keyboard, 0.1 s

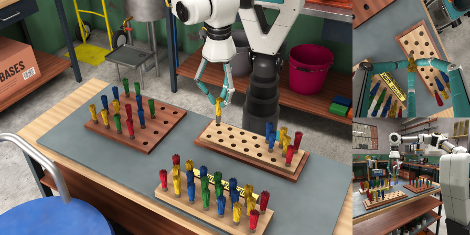R 83 625 830, 1 100 1, 100 -1 -5, 14, tips 0 -11 198, 13 8 199, -12 7 199. Base. Camera 1659, -4 63 77, 100 6 0

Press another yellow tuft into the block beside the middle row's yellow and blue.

> d19 f2 s12 x2
